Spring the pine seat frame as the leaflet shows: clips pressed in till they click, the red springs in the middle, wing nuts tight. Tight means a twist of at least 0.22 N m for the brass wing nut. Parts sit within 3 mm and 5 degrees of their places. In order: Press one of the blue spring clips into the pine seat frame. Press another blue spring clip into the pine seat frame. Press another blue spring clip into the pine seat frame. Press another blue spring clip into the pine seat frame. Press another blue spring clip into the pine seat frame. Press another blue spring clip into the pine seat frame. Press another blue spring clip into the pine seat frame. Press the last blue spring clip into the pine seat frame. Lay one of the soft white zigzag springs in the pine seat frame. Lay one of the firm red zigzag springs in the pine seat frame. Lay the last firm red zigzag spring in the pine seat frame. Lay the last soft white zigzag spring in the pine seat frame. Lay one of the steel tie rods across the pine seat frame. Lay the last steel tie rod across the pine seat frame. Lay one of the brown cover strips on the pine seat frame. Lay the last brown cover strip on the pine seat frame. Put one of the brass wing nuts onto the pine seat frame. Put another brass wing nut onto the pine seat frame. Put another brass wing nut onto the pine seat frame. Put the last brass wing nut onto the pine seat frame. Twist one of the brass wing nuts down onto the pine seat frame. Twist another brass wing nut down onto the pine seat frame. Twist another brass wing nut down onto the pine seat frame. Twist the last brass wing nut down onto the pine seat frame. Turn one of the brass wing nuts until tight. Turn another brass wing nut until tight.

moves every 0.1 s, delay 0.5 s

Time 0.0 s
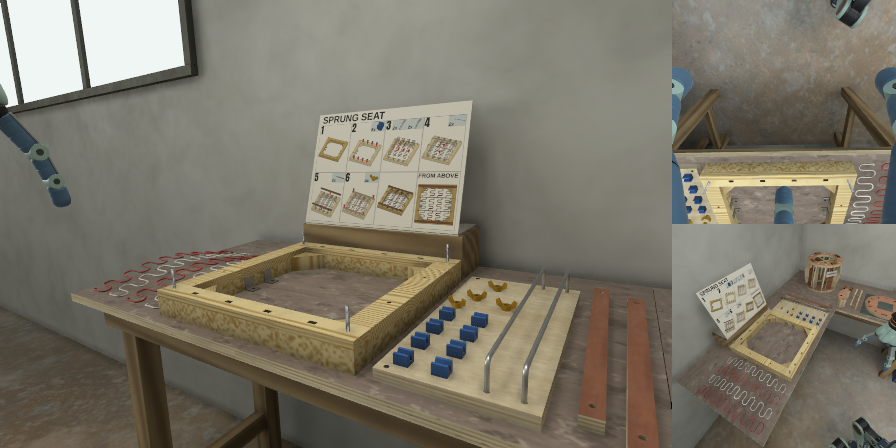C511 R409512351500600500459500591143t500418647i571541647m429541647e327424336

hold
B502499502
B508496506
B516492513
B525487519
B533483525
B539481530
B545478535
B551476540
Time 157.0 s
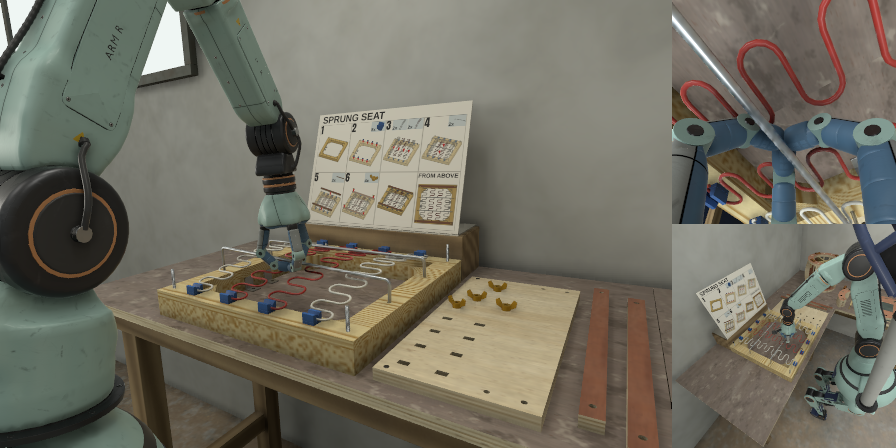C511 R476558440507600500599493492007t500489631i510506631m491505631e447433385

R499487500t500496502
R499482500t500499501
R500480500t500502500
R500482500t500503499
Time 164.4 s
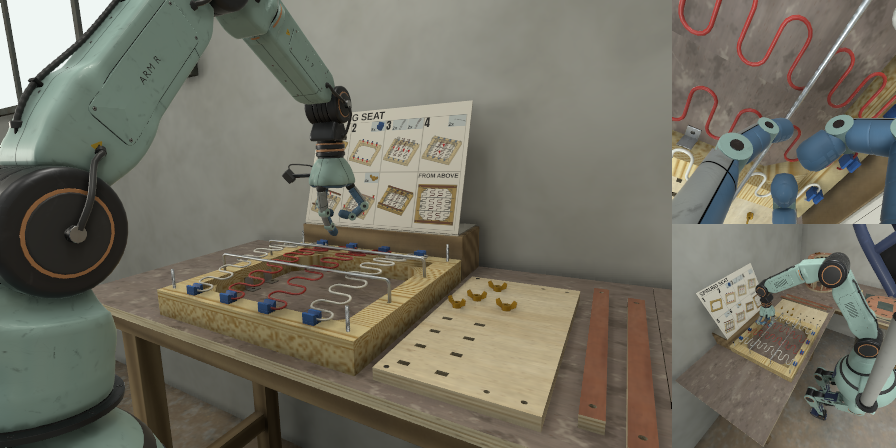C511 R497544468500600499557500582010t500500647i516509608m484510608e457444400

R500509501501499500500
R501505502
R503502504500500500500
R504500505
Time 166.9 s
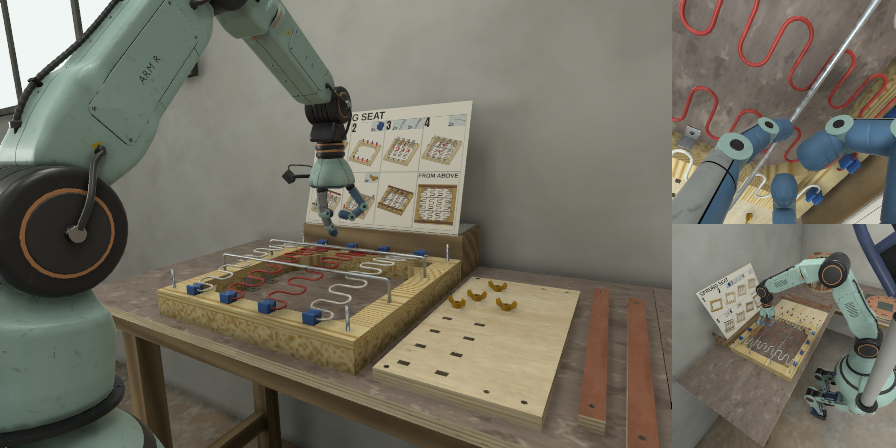C511 R497544468500600500557500582010t500500647i517509609m484510609e457444400

hold
hold
R506499495t500503499i495497500m505497500
R513497488t500516500i490494500m510494500
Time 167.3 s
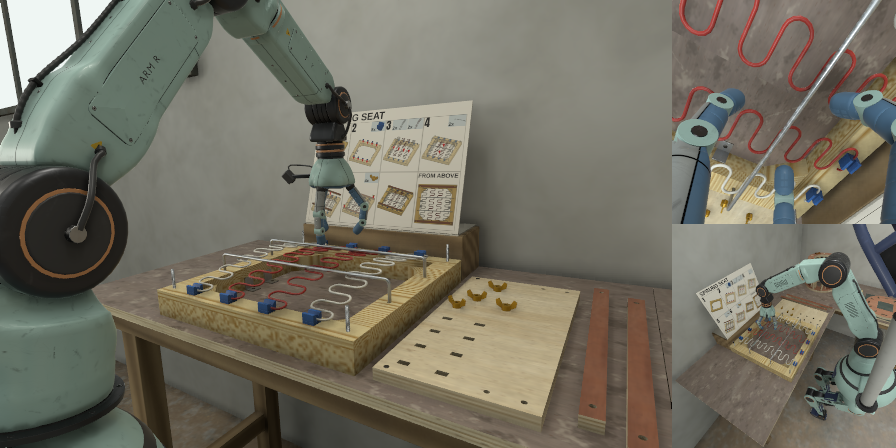C511 R497544468500600500557500582116t500436653i558533649m442534649e457444400

R522497481t500514500i490494500m510494500
R528499476500498500500t500510499i491495499m509495499
R532500472500493500500t500504499i491495499m509495499
R535500469500488500500t500503500i490495500m509494500
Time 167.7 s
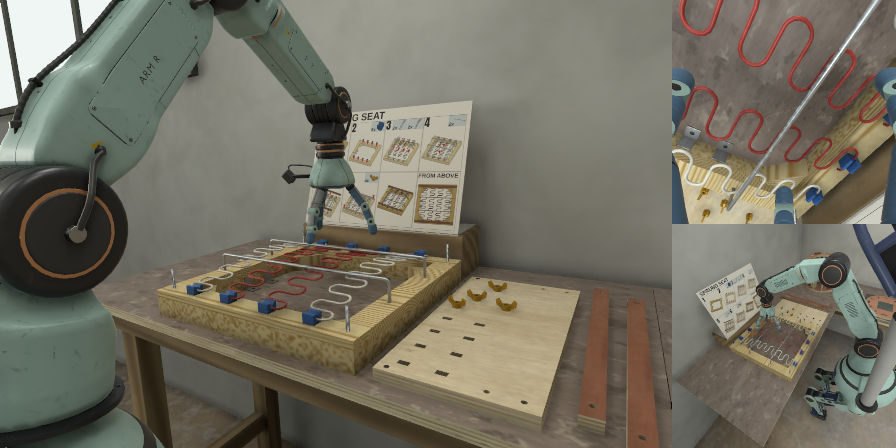C511 R497544467500600500556500583143t500419647i571541647m429541647e458444399

R536500468500486500500t500504500i490494500m510494500
R536500469499486500500t500506500i489494500m511494500
R536500469499486500500t500508500i490494500m510494500
R536500469500486499500t500509500i490494500m510494500
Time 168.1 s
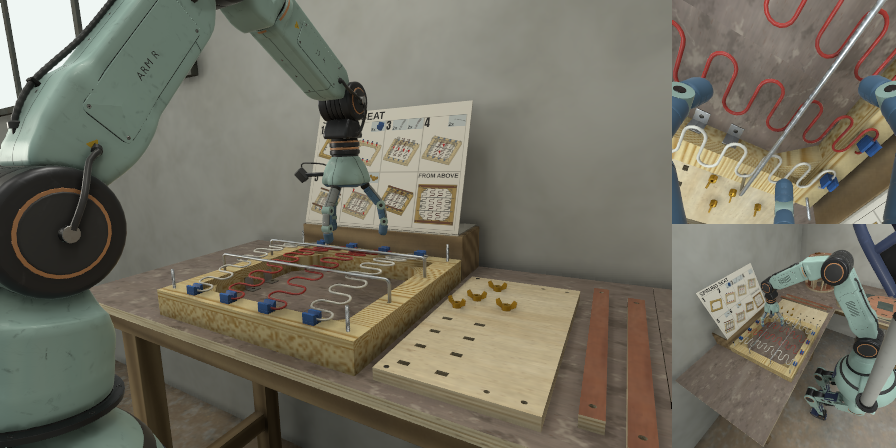C511 R507543458500600500554500584118t500434647i558533647m442534647e461443395

R536500468500485499500t500508500i490494500m510494500
R536500468499485500500t500508500i490494500m510494500
R536500469499486500500t500508500i490494500m510494500
R535500469500486499500t500511500i491495500m509495500
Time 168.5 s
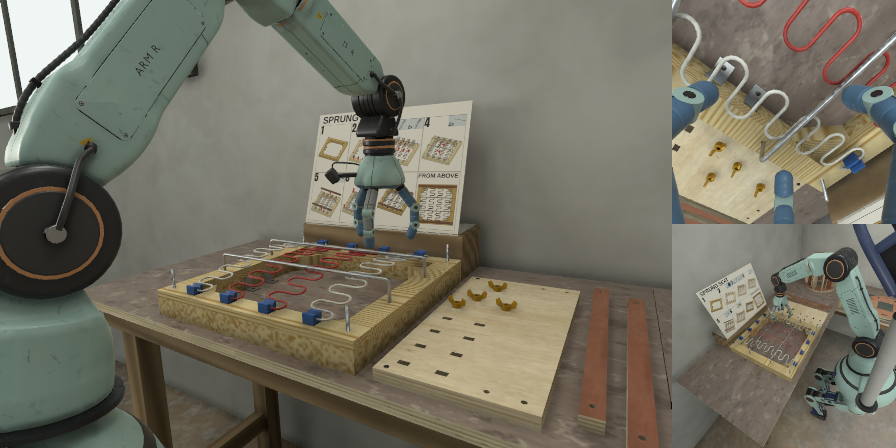C511 R523543444499600500536500593096t500440647i546527647m454527647e467443391

R535500469500486499500t500512500i496497500m505498500
R535500469499486499500t500512500i496498500m504498500
R536500469499485500500t500505500i499499500m501499500
R536500469500485500500t500506498i488494496m512493496
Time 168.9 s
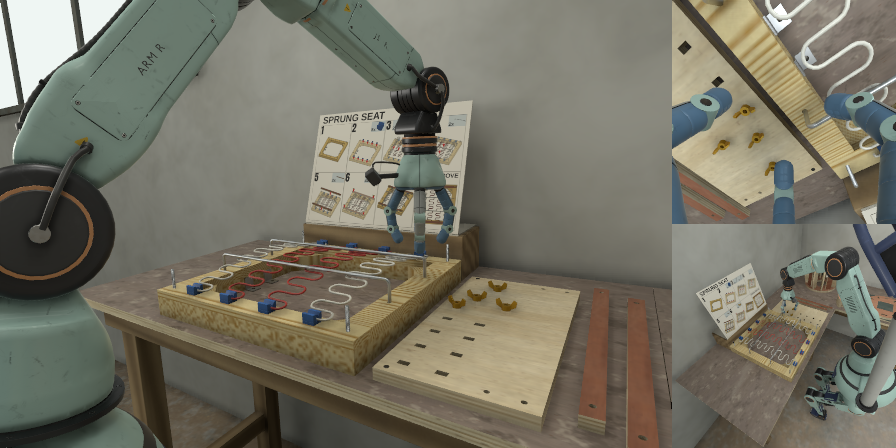C511 R539543430499600500514500599072t500450647i535520647m465520647e474445387

R536500468500486499500t500505500i499500500m501499500
R536500468500486499500t500510498i490494497m510494497
R536500469500486499500t500502501i505502502m495503502
R535500469500486500500i504502501
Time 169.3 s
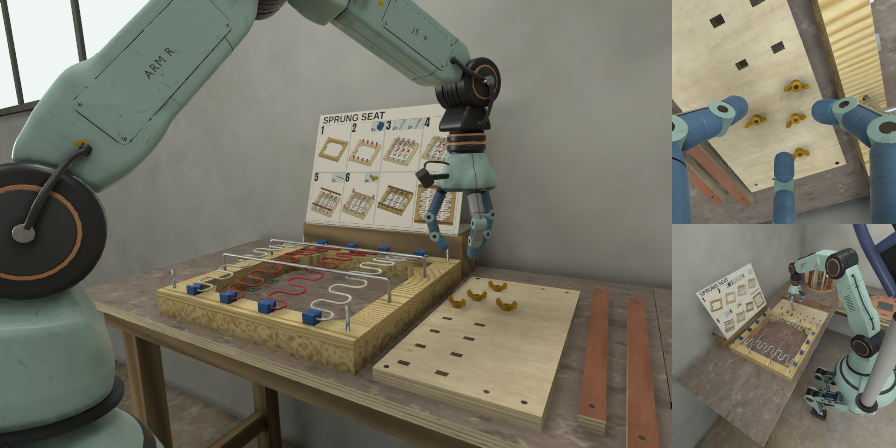C511 R555543416500600500492500600052t500464647i528516647m472516647e482449383

R535500469500486500500
R536502469499486499500
R535507469499485499500
R532515472500485499500
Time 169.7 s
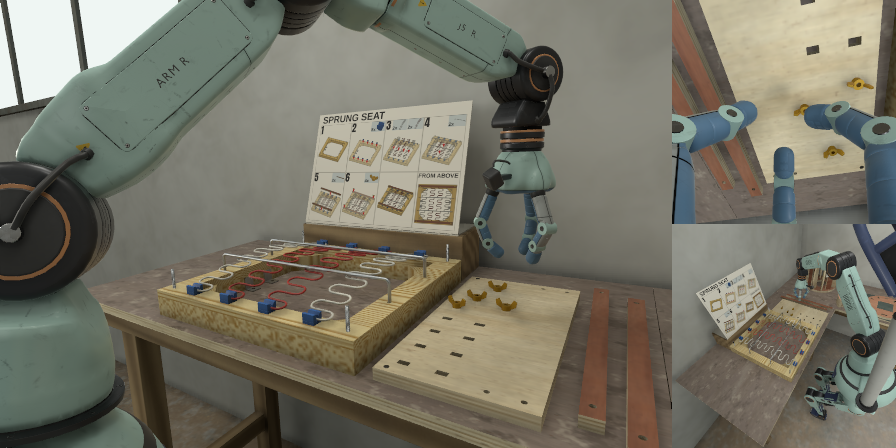C511 R571543402499600500470500595037t500471645i521512645m479512645e492456378

R524528479500486500500
R514538488500486500500
R507538495500486499500
R502533499500486499500
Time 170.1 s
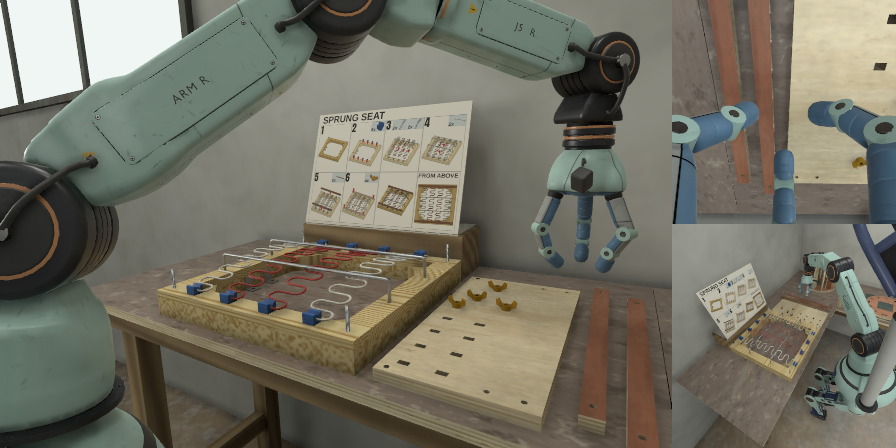C511 R586544388500600500450500586046t500469647i526515646m473515647e504468372

R500524500500486499500
R500517500500487499500
R500509500500492500500
R500502501500497500500
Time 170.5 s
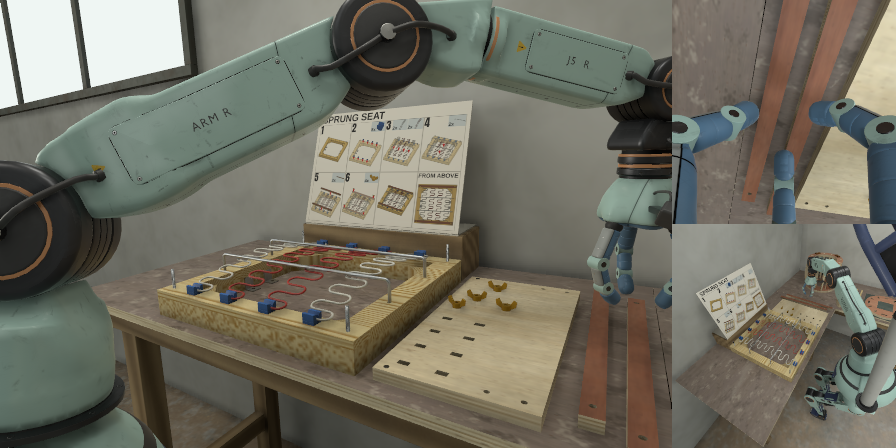C511 R595557380499600500432500573046t500469647i527515646m473516647e511480369

R500500500
hold
hold
hold
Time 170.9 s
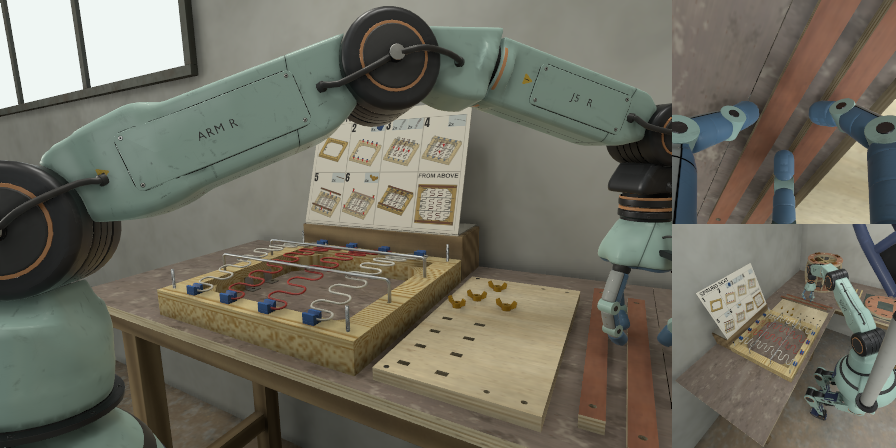C511 R596566380500600500418500558046t500469647i527515646m473516647e512483370

R500507501
R500514501
R500516501
R500513501
R500508501
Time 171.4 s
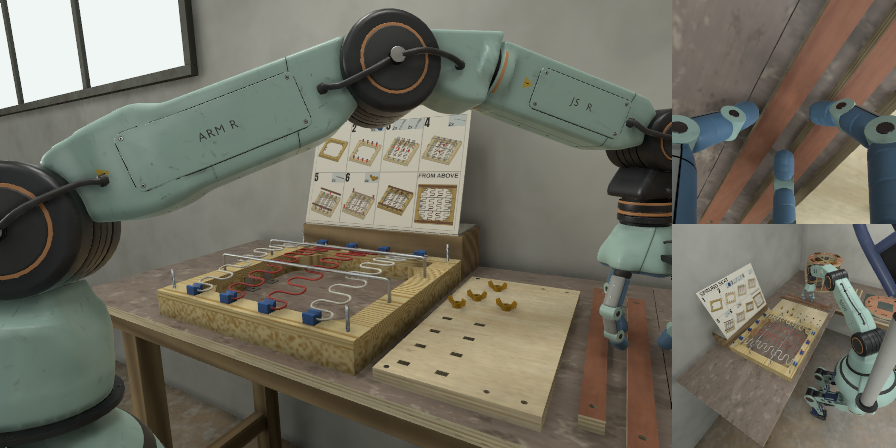C511 R596567380500600500418500557046t500469647i527515646m473516647e512483370

hold
hold
Rt500506500i495498500m505497500
Rt500502500i499500500m502499500
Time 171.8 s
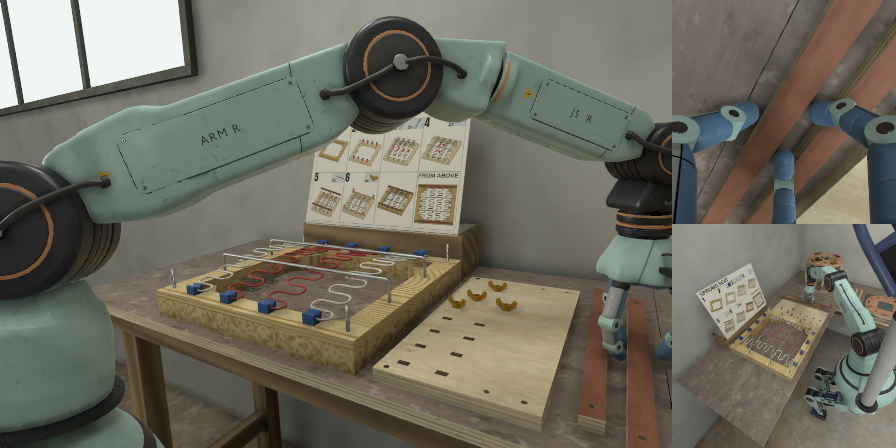C511 R596572381500600500418500557046t500469647i527515646m473516647e513485370

Rt500505499i494497499m507496498
Rt500508497i490494496m511493496
hold
hold
Rt500507498i497496499
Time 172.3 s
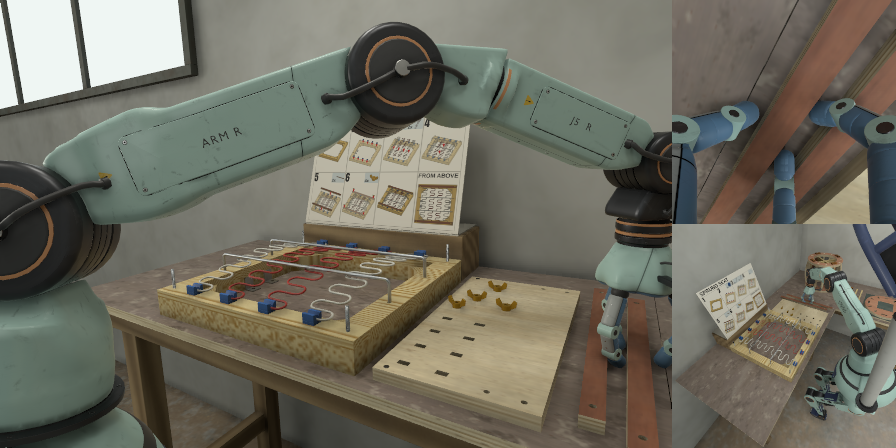C511 R596573381500600500418500557042t500472647i525515646m475515647e513486370

Rm503496499
Rt500508498m502495499
hold
hold
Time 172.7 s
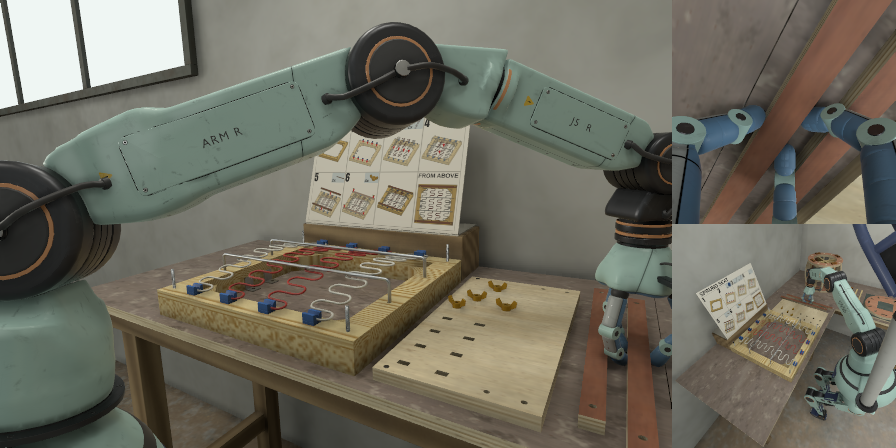C511 R596573381500600500418500557029t500475646i517511644m483511644e513486370

R500490500
R500479500i499495499m502494498
R500467499
R499460499
R495454501500501500500
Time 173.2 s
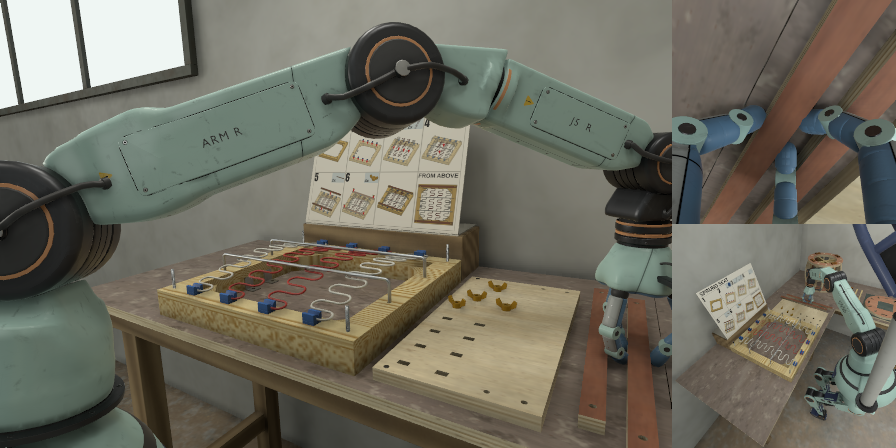C511 R596573381500600500418500557028t500476646i517511644m483511645e513486370

R488454503500503500500
R476462506500506500500t500508497m501494499
R464473509500509500500
R457484512500513500500i500495500
